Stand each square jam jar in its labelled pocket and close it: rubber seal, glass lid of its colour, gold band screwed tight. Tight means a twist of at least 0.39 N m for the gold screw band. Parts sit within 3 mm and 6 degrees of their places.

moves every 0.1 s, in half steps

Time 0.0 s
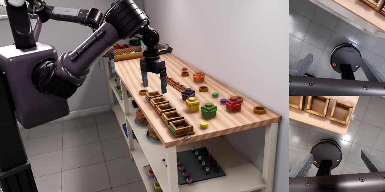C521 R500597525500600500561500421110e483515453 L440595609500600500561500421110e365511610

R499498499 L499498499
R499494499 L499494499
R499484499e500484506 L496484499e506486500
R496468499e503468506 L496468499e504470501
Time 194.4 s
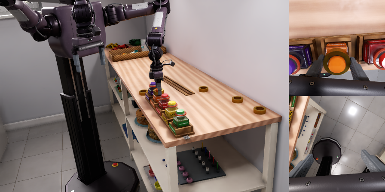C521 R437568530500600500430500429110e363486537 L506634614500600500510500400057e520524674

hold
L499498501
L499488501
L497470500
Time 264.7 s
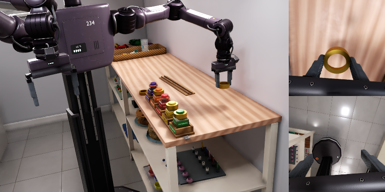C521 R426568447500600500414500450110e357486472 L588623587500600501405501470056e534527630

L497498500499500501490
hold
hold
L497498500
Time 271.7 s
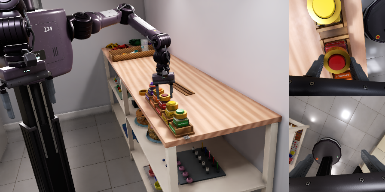C521 R414568431500600500430500429110e340486438 L513633588500600499401500514056e469526636

L500502500501606499500
L500502500501606499500
L499502501501606499500
L499502501501606499500
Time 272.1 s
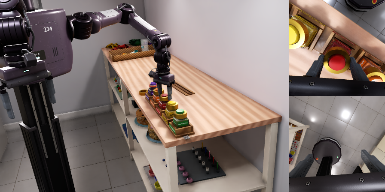C521 R414568431500600500430500429110e340486438 L513633588500600500441500581056e470526636

L499502501501606499500
L499502501500606497500
L499502501500606497500
L499502501500606497500e501508501
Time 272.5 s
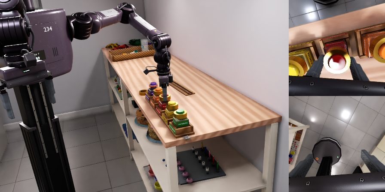C521 R414568431500600500430500429110e340486438 L513633588500600500516500599056e470525635

L497502500500606497500
L497502500500606497500
L499502501499606499500
L499502501500606500500
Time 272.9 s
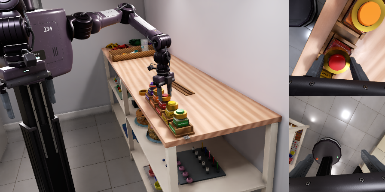C521 R414568431500600500430500429110e340486438 L513633588500600500582500557056e470526636

L499502501501606499500
L499502501500606500500
L499502501499606499500
L497502503499606499500
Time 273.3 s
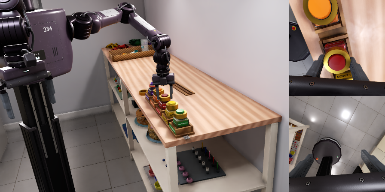C521 R414568431500600500430500429110e340486437 L513633588500600500598500481056e471525635

L497502503500606500500
L499502501500598500500
L499500501500562500500
hold
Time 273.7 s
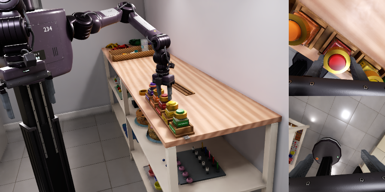C521 R414568431500600500430500429110e340486437 L512633588500600500573500432056e471524635

hold
hold
L499500501500502500510
hold
hold
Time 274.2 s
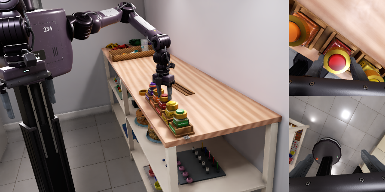C521 R414568431500600500430500429110e340486438 L512633588500600500572500431056e471524635

hold
hold
L497498500
L497498500499476499500
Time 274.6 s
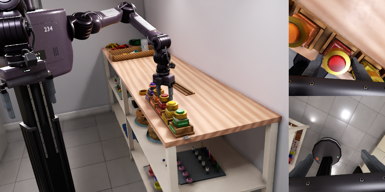C521 R414568431500600500430500429110e340486438 L513634588500600500572500431066e471524635

L497498500499434499500e499510504
L496498501500404500500
L499498499500396500500
L499500501500396500500
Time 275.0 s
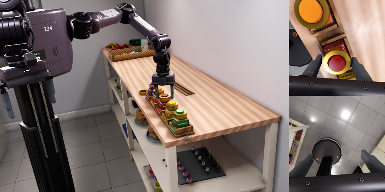C521 R414568431500600500430500429110e340486437 L513634588500600500599500487066e470525636

L499498501500396500500
L497496500500396500500
L497496500500396500500
L497498500500396500500
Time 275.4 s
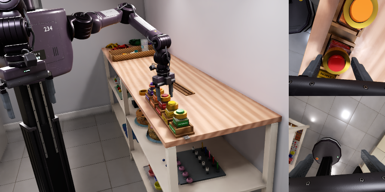C521 R414568431500600500430500429110e340486437 L513633588500600500579500562066e470525635

L497498500500396500500
L497498500500396500500
L497498500501394499500
L497498500501394499500
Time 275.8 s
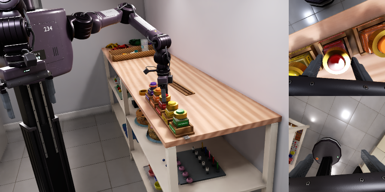C521 R414568431500600500430500429110e340486437 L513633588500600500510500599066e470525635

L497498500499396499500e501506499
L497498500499396499500
L497498500500396500500
L497498500500396500500
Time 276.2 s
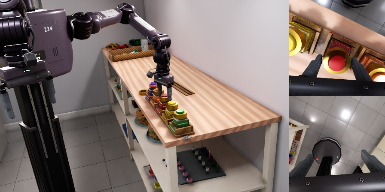C521 R414568431500600500430500429110e340486438 L513633588500600500436500577066e470526636

L497498500500396500500
L497498500500394500500
L497498500500394500500e503510500
L496498501500396500500
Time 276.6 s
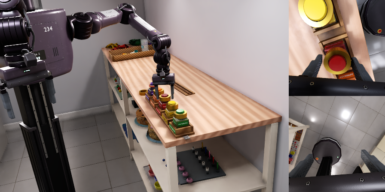C521 R414568431500600500430500429110e340486438 L513634588500600500400500507066e470526636

L497498500500396500500
L496500501500396500500
L497498500500396500500
L497498500500396500500
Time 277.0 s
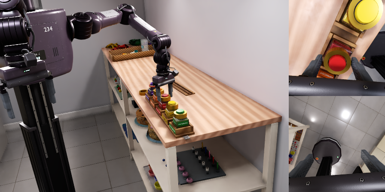C521 R414568431500600500430500429110e340486438 L513634588500600500425500434066e470527636

L499498499500396500500
L497498500499396499500
L497498500499396499500
L497498500500396500500e503508500
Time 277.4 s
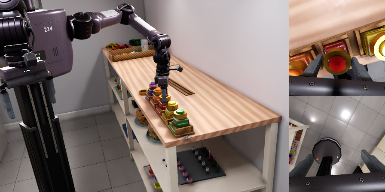C521 R414568431500600500430500429110e340486438 L513634588500600500495500400066e470526636

L497498500500394500500
L497498500500418500500
L497498500500462500500
hold
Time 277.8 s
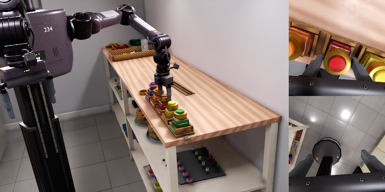C521 R414568431500600500430500429110e340486438 L513634588500600500550500413066e470527636

hold
L497498500500502500460
L497498500500500500460
L497498500500500500460
hold
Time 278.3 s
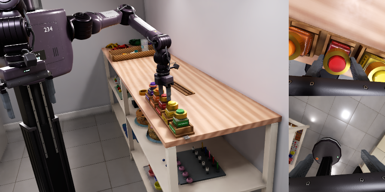C521 R414568431500600500430500429110e340486438 L513634588500600500550500413057e470527636

L497498500500500500460
L497498500500500500490
L497498500500524500490
L497498500500568500490
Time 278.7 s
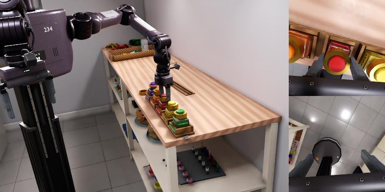C521 R414568431500600500430500429110e340486438 L513634588500600500536500407057e470527636

L497498500500598500500
L497498500500606500500
L496498501500608500500
L497498503500608500500
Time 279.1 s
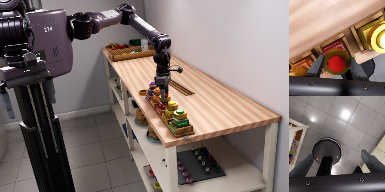C521 R414568431500600500430500429110e340486438 L513634588500600500457500410057e470527636

L497498503500608500500e503506500
L497498503500606500500
L497500503501608499500
L497500503501608499500
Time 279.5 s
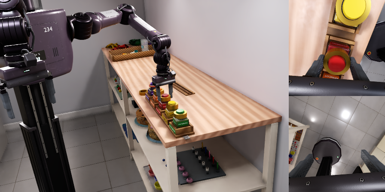C521 R414568431500600500430500429110e340486438 L513634588500600500405500469057e470527636

L497498500500608500500
L499498501500608500500
L499498501501608499500
L499500501501608499500
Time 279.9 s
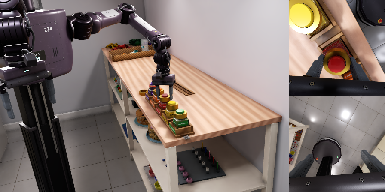C521 R414568431500600500430500429110e340486438 L513634588500600500413500549057e470526636

L499498501501608499500
L499498501501608499500e504506499
L499498501501608499500
L500498500501608499500
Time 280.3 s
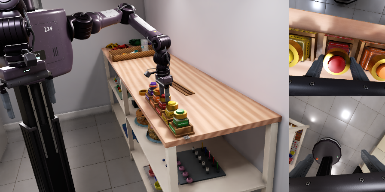C521 R414568431500600500430500429110e340486438 L512634588500600500476500597057e470526636

L500498500500606500500
L500498500500608500500
L501500501500608497500
L499500501501614499500
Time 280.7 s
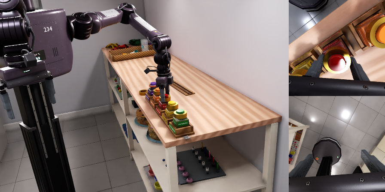C521 R414568431500600500430500429110e340486438 L513634588500600500549500587058e471526635

L494500503500622500500
L494500506500620500500e501508501
L496500507501620499500
L497500506500618500500
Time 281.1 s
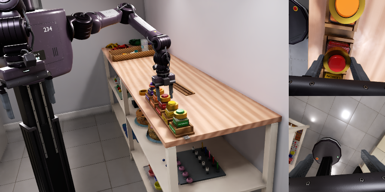C521 R413568431500600500430500429110e340486438 L513634588500600500598500522058e470526636

L499502504501620499500
L500502500500618500500
L499502499500594500500
L497502497501550499500
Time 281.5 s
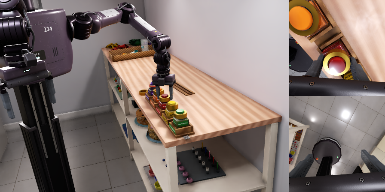C521 R414568431500600500430500429110e340486438 L513634589500600500591500458057e470525635

hold
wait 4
L497500497500512500513
hold
hold
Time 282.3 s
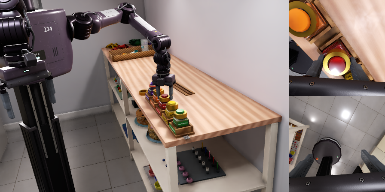C521 R414568431500600500430500429110e340486438 L513634589500600501589500455057e471525635

hold
hold
hold
hold
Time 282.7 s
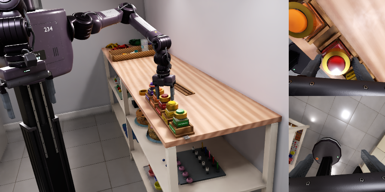C521 R414568431500600500430500429110e340486438 L513635588500600501587500451070e471525635

L496480501
L497462500499496499500
L497468500499460499500
L496486501500418500500
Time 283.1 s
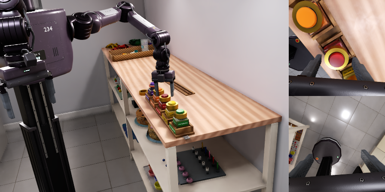C521 R414568431500600500430500429110e340486438 L513629588501600500596499471070e469524636

L497494500499396501500
L499494499499392501500
L499494499500392500500e500510503
L497496500501392499500
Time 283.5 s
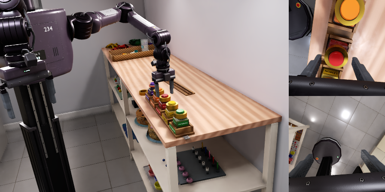C521 R414568431500600500430500429110e340486438 L513628588500600500587500550070e469524637

L497496500500394500500
L494496500500394500500
L497494500500392500500
L497494500500392500500
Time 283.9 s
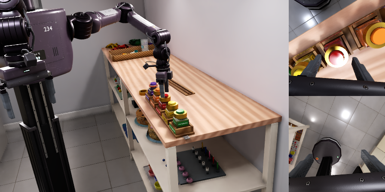C521 R414568431500600500430500429110e340486437 L513628588500600500523500597070e468524637

L497494500500392500500
L497494500500392500500
L497494500500392500500e501506499
L497494500500392500500
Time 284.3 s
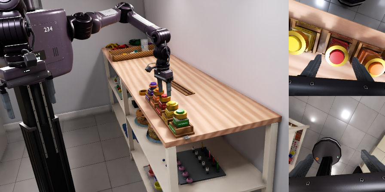C521 R414568431500600500430500429110e340486438 L513627588500600500444500583070e468525637

L497494500500392500500
L497494500501392499500
L497496500501392499500e503510500
L497496500500392500500
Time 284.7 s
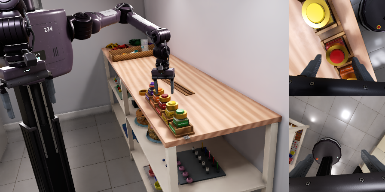C521 R414568431500600500430500429110e340486438 L513626588500600500401500515070e468525638

L497494500499392499500
L496494504500396500506
L488488527500422500500
L477484555500454500500
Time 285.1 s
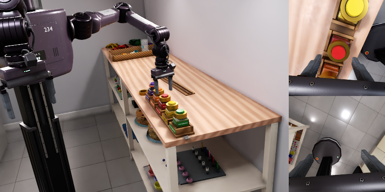C521 R414568431499600500430500429110e340486438 L512624592500600500413500451070e465525639

L468486572500466500500e444482535
L467490580500466500500
L467496580500466500500
L468498578500468500500
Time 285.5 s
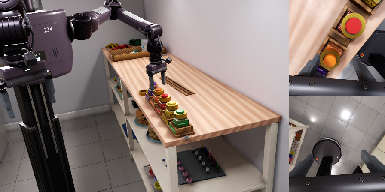C521 R414568431500600500430500429110e340486438 L505623610500600500429500430076e452520646

L468498578500466500500
L468498578500466500500e446488518
L467498580500466500500e445490516
L468498581500466500500e449490512
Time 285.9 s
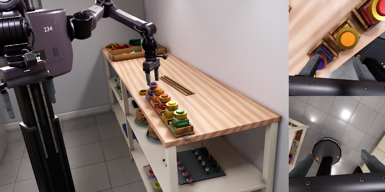C521 R414568431500600500430500429110e340486438 L498623627500600500449500414076e440516650

L468498581500466500500e456492508
L468498578500466500500e458494506
L468498578500466500500
L468500578500466500500
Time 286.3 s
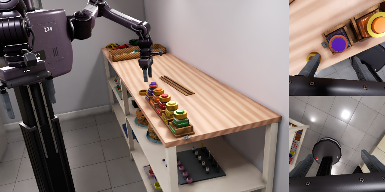C521 R414568431500600500430500429110e340486438 L492623645500600500474500404076e430514651

L468502578500466500500
L468506578500466500500
L470520574501466499500
L472538565501466499500
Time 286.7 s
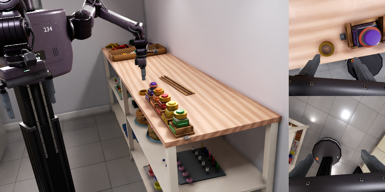C521 R414568431500600500430500429110e340486438 L485627661500600500500500400076e424515652

L479556553500466500500
L485568538500466500500e510550507
L489572523500468500500
L493566510501472499500
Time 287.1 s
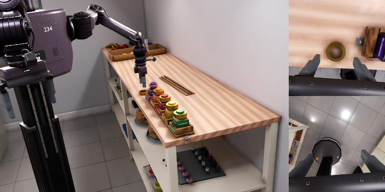C521 R414568431500600500430500429110e340486438 L483642669500600499525499403076e426524653

L496540504501482499500
hold
hold
hold
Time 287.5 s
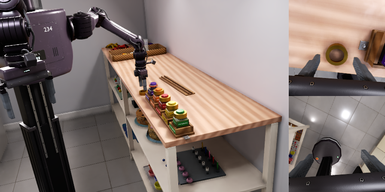C521 R414568431500600500430500429110e340486437 L483645669500600500530500405076e427528653

L497512500
L497528500
L500532500
L500528500500500500500
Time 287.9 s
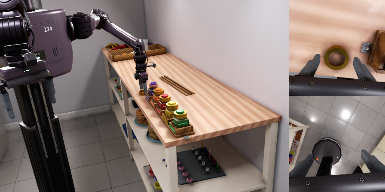C521 R414568431500600500430500429110e340486438 L483651669500600500530500405076e429531653

L497522500
L496516499
L497508500
hold
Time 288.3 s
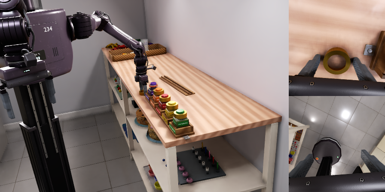C521 R414568431500600500430500429110e340486438 L483654669500600500530500405076e430533653

hold
L497498500500500500460
L497498500500500500460
L497498500500500500460
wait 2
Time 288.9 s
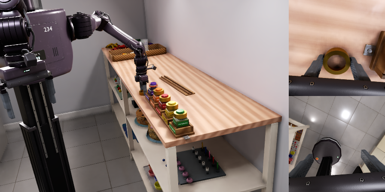C521 R414568431500600500430500429110e340486438 L483654669500600500530500405058e430533653

L497500500500500500460
L497500500500500500490
L497500500500500500490
L497500500500500500490
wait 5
L497466500
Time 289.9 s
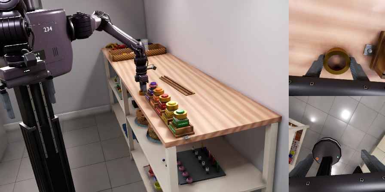C521 R414568431500600500430500429110e340486438 L483654669500600500530500405057e430533653

L497432497500498500500
L500414492500486500500
L505410483500474500500
L512412473500468500500
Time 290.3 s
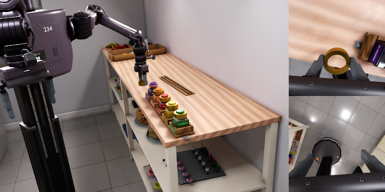C521 R414568431500600500430500429110e340486438 L484635667500600500543500410057e424524653

L521420462500466500500
L531436446500466500500e497498500
L537450433500466500500e511494500
L540466425499466499500e534488497
